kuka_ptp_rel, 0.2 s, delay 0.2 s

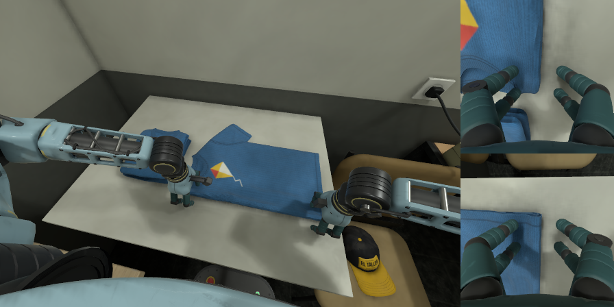R joints 99 66 -121 135 -110 70 73, 348 -215 832, 9 0 -100, -100 1 -9, 49, tips 18 -33 131, 19 33 131, -19 33 131, -19 -33 131. L joints 98 62 -120 135 71 -70 76, 349 198 832, 9 0 -100, -100 0 -9, 49, tips 19 33 131, 19 -33 131, -19 -33 131, -19 33 131. Torso joints 662. Base. Head 11 52. Camera 127 15 1355, 61 12 -78, 20 -98 0

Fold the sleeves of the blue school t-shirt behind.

R: PTP_REL {A1 2.40, A2 -0.96, A3 0.47, A4 -1.15, A5 3.91, A6 1.62, A7 -1.21}
R: GRIP(48.5)
L: PTP_REL {A1 1.27, A2 -0.44, A3 1.62, A4 -1.37, A5 3.93, A6 -1.74, A7 -1.84}
L: GRIP(48.6)
SET_torso({t1 2.1})
